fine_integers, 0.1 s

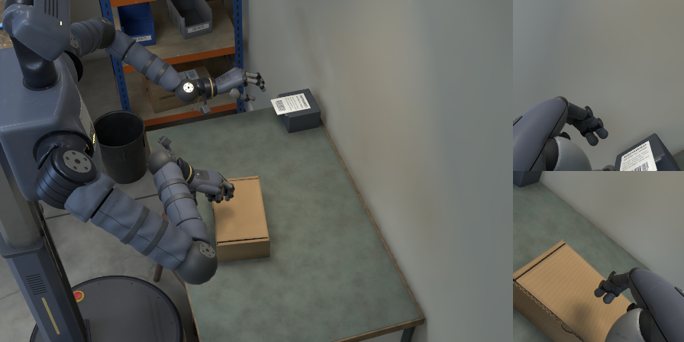R 394 -55 149, 6 0 -100, 100 1 6, 74, tips 15 3 125, 23 91 125, 6 91 125, -10 40 66, -22 39 59. L 624 330 158, 76 2 -65, -65 -4 -76, 32, tips 15 -23 124, 24 -70 125, 6 -70 126, -10 -40 66, -22 -39 59. Base. Camera 221 -1229 1543, 17 66 -74, 97 -25 0
39433,-5505,14910,21834,22026,656,7356,1511,268,12460,2339,9133,12508,599,9115,12531,-957,4004,6593,-2163,3915,5917,62387,33008,15822,-17520,16683,-7882,3154,1533,-2350,12424,2394,-7018,12544,626,-6991,12550,-1002,-4023,6577,-2162,-3938,5936,0,0,0

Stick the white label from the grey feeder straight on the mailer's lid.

39429,-5463,14876,21831,22009,610,7378,1435,297,12457,2343,9113,12510,605,9141,12504,-961,3998,6553,-2119,3924,5864,62719,33477,15805,-17290,16754,-7695,3131,1532,-2352,12443,2388,-7001,12541,622,-6912,12573,-1007,-4038,6531,-2113,-3944,5950,-3,-1,-2
